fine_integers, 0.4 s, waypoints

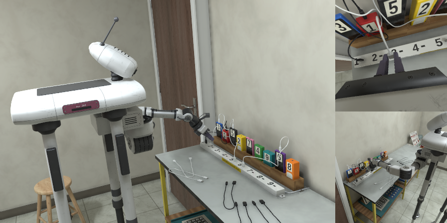R 750 287 114, 63 0 -77, -1 -100 -1, 16. Base. Camera -129 -1471 822, 32 91 -26, 93 -35 -10
74969,28722,11362,-29572,238,-10590,1582,0,0,0

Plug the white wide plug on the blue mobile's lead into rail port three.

76949,25245,7539,-28024,24,-14358,31,-27,-2,1
